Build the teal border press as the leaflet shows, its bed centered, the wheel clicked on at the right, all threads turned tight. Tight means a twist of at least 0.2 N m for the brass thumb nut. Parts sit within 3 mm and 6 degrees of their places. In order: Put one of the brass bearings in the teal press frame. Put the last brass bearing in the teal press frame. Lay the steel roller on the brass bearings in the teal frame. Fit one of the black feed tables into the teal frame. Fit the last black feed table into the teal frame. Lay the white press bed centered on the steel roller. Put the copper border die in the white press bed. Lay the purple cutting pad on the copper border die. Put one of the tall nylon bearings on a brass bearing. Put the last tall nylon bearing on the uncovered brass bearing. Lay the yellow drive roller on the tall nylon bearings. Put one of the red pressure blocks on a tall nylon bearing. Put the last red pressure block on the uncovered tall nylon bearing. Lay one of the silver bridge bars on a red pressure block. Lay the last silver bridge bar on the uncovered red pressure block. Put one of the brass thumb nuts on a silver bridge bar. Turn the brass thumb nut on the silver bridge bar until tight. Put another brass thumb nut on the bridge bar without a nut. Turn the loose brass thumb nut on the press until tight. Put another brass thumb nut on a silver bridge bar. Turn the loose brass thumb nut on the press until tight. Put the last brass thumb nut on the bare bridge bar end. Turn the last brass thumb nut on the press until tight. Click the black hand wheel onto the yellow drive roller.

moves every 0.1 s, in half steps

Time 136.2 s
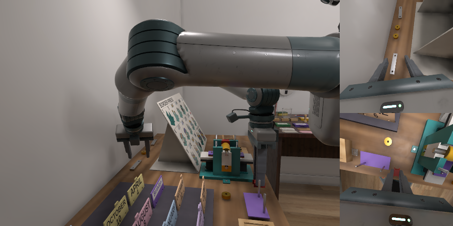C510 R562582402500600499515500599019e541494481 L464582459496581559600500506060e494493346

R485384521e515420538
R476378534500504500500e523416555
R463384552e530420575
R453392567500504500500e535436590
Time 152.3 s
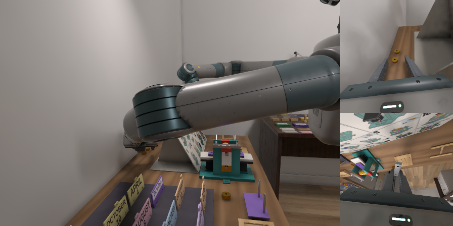C510 R547554494545582464562500578017e589497558 L466583485497551586600500504061e495520352

R512488357492462490500e394508421
R513488360492464490500e392508410
R511486362494464488500e394508401
R511488362494464488500e394506389
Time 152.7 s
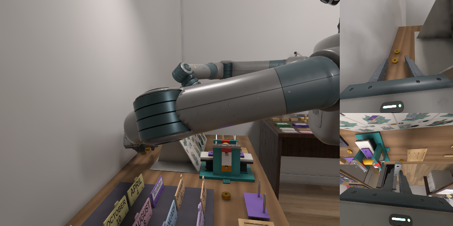C510 R549552468558577473542500591017e572497544 L466584487497551586600500503061e495521352

R512492372495466489500
R510496388496470492500
R508506415497478493500
R506522446498486496500
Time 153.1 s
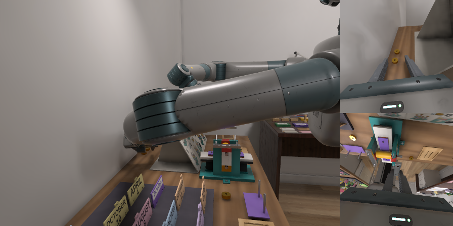C510 R551551449566573483525500597017e558499527 L466584486497550586600500503061e495521352

R505528472498492499500
hold
hold
hold
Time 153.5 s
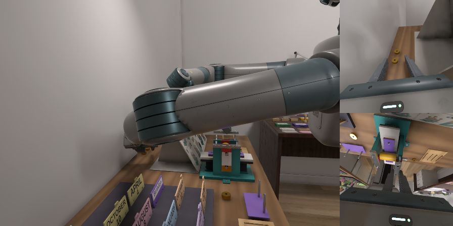C510 R551555445568572485522500598017e556502524 L466584487497551586600500503061e495521352

R503500500500500500500
hold
hold
R502498501
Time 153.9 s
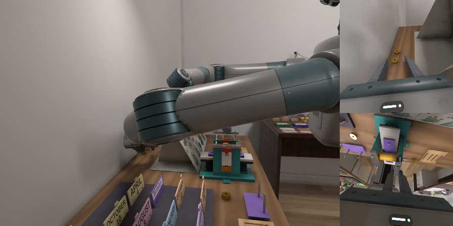C510 R551555445568572485522500598017e556502524 L466584487497551586600500503061e495521352

R500498503 L503498502
R502498504
R502498504
hold
hold
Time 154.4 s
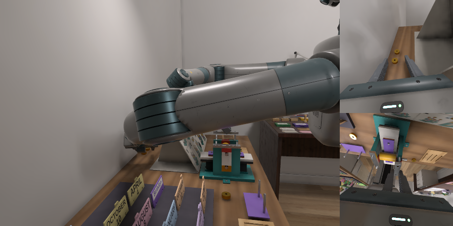C510 R551555445568572485522500598017e556502524 L466584487497551586600500503061e495521353

hold
R503504502
R503508502
R503512502
R504514501502500501500
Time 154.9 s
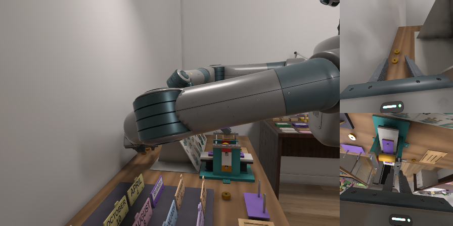C510 R551557446568572485521500598017e556503524 L466584487497551586600500503061e495521353

R503518500
R503520500
R503522500
R503520500
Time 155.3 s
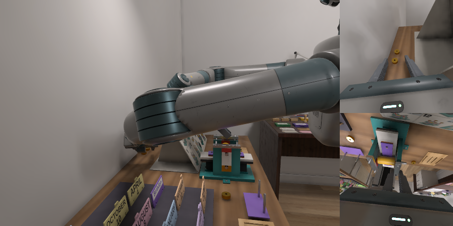C510 R551560446567572485521500598017e556505524 L466584487497551586600500503061e495521353

R503514500
hold
hold
hold
R503500500500500500510
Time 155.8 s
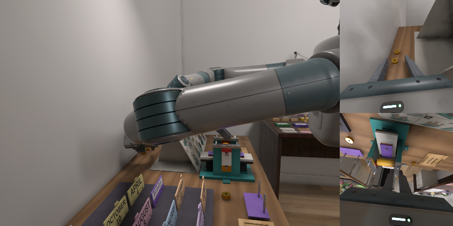C510 R551562446567572485521500598017e556506524 L466584487497551586600500503061e495521353

R503500500500500500508e498498496
Re500496500
hold
R502488501 L504502505
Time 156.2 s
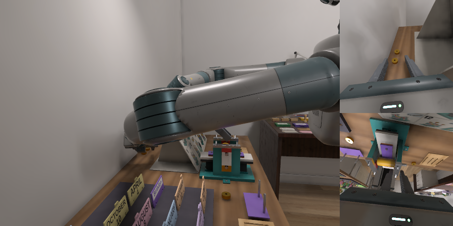C510 R551562446568572485522500598025e556506524 L466584487497551586600500503061e495521353

R502466501 L505504511
R510450507501500506500 L506510516
R525442517502500511500 L508514520
R546456532504500522509 L508514520502500501500
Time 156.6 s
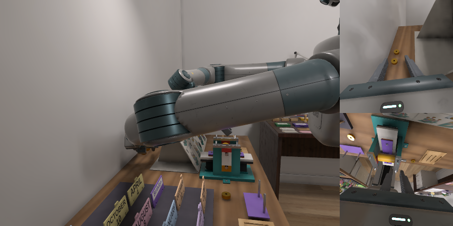C510 R552556446566574486521500598025e557501526 L467585489497550586600500503061e495522355

R568480550508500535500e560446578 L508514520
R589508565510500546500e578452594 L508516520
R599524574510502551500e594458603 L508514520
R598538573510502551500e596472597 L506512516
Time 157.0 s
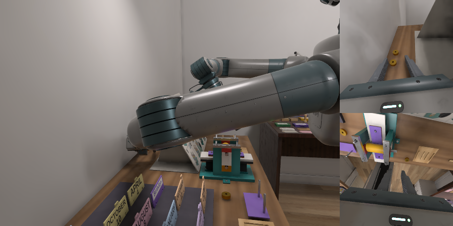C510 R564555456547588490522500598034e568493540 L467588492497550587600500503061e496525358

R588552566510502546500 L506506509500500500500
R566566549508500535500 L505502503500500500460
R543576530505500521500 L503498500500500500460
R522580513 L501498498500500500460
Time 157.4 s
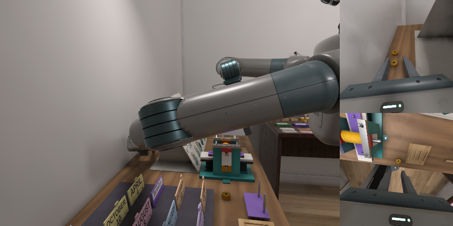C510 R575563465528596493522500597034e580494551 L468589494497550587600500503047e496526359

R509582504e500556503 L501498498500500500469
R504576501
R503566500
R501548498
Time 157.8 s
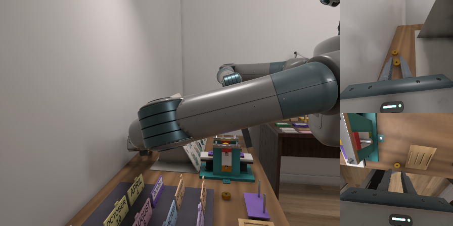C510 R577576466526596494522500597034e580502551 L468589494497550587600500503024e496526359

hold
hold
hold
hold
hold
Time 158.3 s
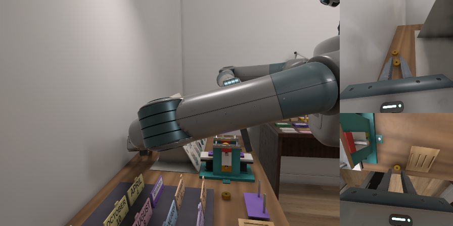C510 R577581466526596494522500597034e579505551 L468589494497550587600500503024e496526359

hold
hold
R502500497
hold
hold
R501498498
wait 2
R502510501 L500484486
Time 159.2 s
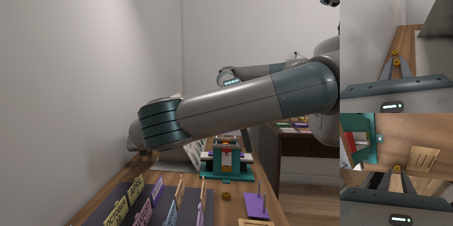C510 R577581465526596494522500597034e579505551 L468589494497550587600500503024e496526359

R502524501 L499470470
R503536502 L501452442
R504542501 L509444418
R503540500 L521440397500502500500
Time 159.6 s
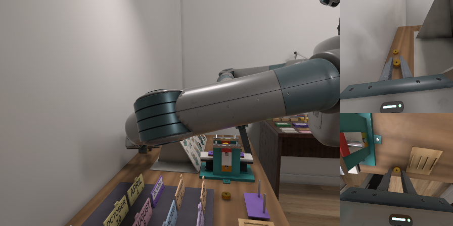C510 R577586466526596494522500597034e580509551 L468584486497550586600500503024e495520351

R503534500 L531440385
R503522500 L540442379500506500500
R501510498500500503466 L549446378500512500500
L556450378498518499500e535500373
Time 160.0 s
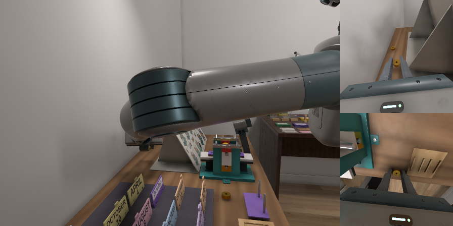C510 R577591466526597494522500597032e580513551 L473575467499550587600500501024e497511332

L562454377500524500500e543518376
L568456379500530500500e547522384
L573460378500536500500e549526395
L583458385500538500500e547518408
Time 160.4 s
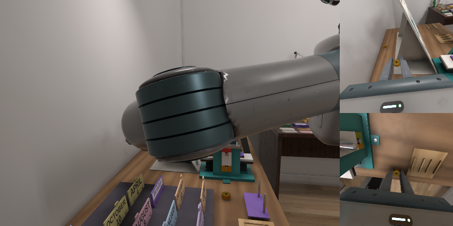C510 R577591466525597494522500597024e580512551 L482569450509550586599500490024e504513312

L595458396501542498500e543510421
L615456417501544498500
L628454439501550498500
L640456464500554500500
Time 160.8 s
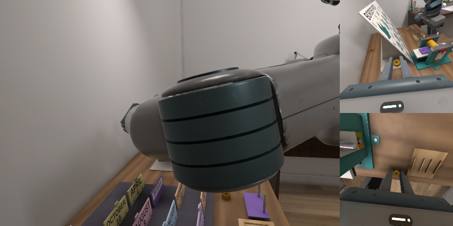C510 R577591466525597494522500597024e580512551 L497562433528550582595500468024e511513300

L646458483500556500500
L647460496500558500500e478492536
L645460499500558500500
L628466499500552500500
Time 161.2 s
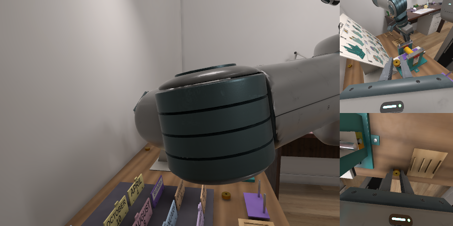C510 R577591466525597494522500597024e580512551 L523555430554550568578500438024e509512303

L608476500498544499500
L574494498501530498500
L547510499501518498500
L524516500
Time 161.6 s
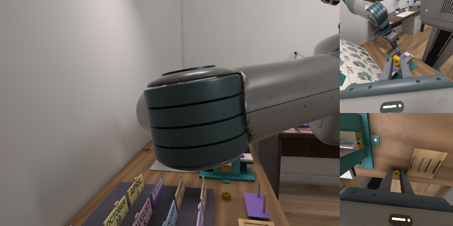C510 R577591466525597494522500597024e580512551 L537553430566550556564500423024e506513308

L512510501500504500500
hold
hold
hold
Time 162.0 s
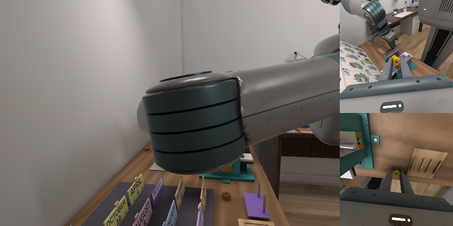C510 R577591466525597494522500597024e580512551 L538554430568550554563500422024e505514309

hold
L503504500
L503510500
L503516500
L503518500
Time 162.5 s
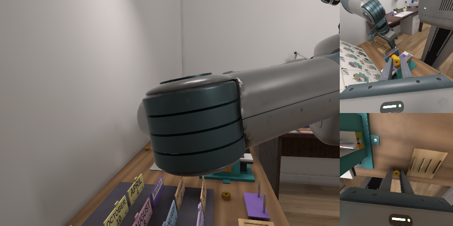C510 R577591466525597494522500597024e580512551 L538556430567550554563500422024e505514309

hold
L503506500497500500500
hold
hold
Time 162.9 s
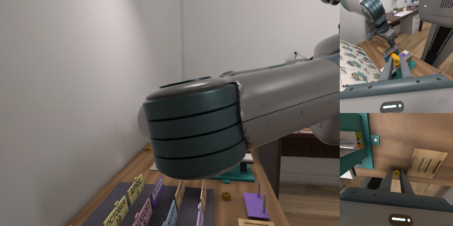C510 R577591466525597494522500597024e580512551 L538557430567550554563500422024e505515310

hold
L503500500500500500510
hold
hold
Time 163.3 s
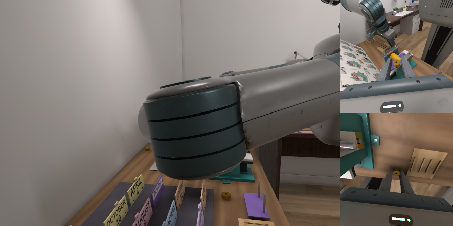C510 R577591466525597494522500597024e580512551 L538558430567550554563500422034e505515309

hold
L502498501499500502500
L502498501493500507500
L500500500488500514500e489464512
L501502498480500525500
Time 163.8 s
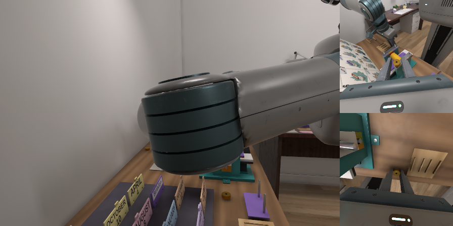C510 R577591466525597494522500597024e580512551 L538558430566554553563499422034e505513310

L500502497473500535500
L500502497469500541500
L497502498463498545500
L495502497462492547500
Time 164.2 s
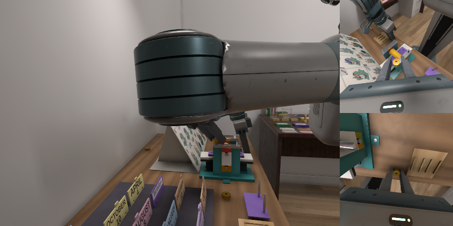C510 R577591466525597494522500597024e580512551 L538559429553574542563500422034e501500316

L494502498461484546500
L494502498460476543500
L494504498460468540500e491394594
L495504497458460539500
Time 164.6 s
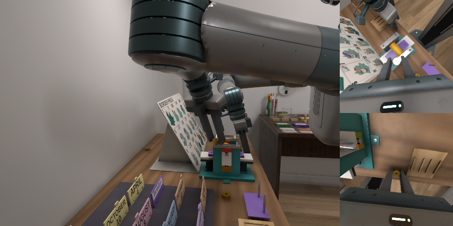C510 R577591466525597494522500597024e580512551 L536559429528592528571499430034e499484328

L496504495458456536500
L499502494457448531500
L499502494458440525500
L501500496467422516500e514438602
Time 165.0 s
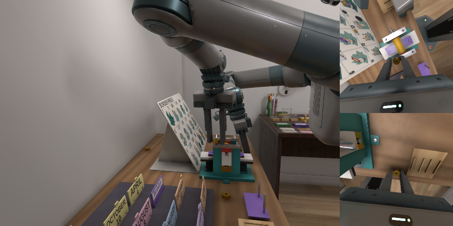C510 R577591466525597494522500597024e580512551 L536560428506599509588499452034e499469348

L501500496477406508500
L502498497490392503500
L502500497497386500500e510474517
L501498498500384500500
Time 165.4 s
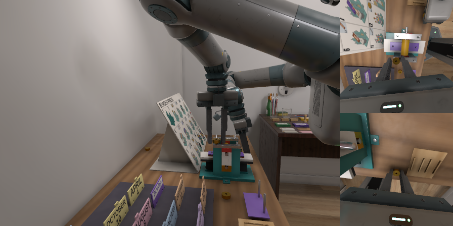C510 R577591466525597494522500597024e580512551 L535560428500600500600500507034e501462356

L503498500500386500500
L503498500500386500500e510478507
L503498500500384500500
L501500498500384500500e511476508
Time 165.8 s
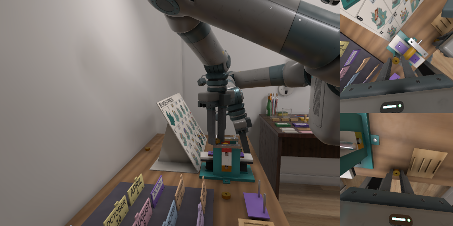C510 R577591466525597494522500597024e580512551 L535560428500600500581500559034e503458358

L501498498500384500500
L501500498501384498500
L503498500501384498500e515474510
L503498500500386500500
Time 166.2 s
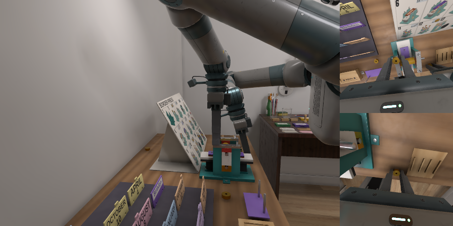C510 R577591466525597494522500597024e580512551 L535560428500600500528500596034e505454359

L503498500500386500500
L501498498500390500500
L501500498500398500500
L501500498500418500500e512480511
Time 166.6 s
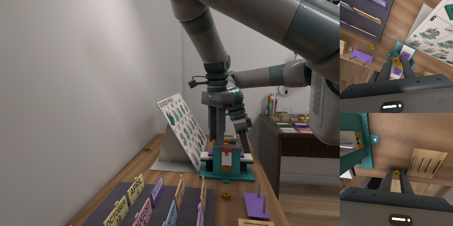C510 R577591466525597494522500597024e580512551 L535560428500600500459500591034e508449361

L501498498500440500466
L503498500500464500500
hold
hold
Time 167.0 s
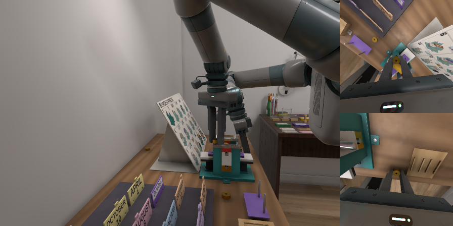C510 R577591466525597494522500597024e580512551 L535560428500600500436500577025e509447362

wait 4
L501498498
hold
hold
L501498498500544500500
L501498498500590500500
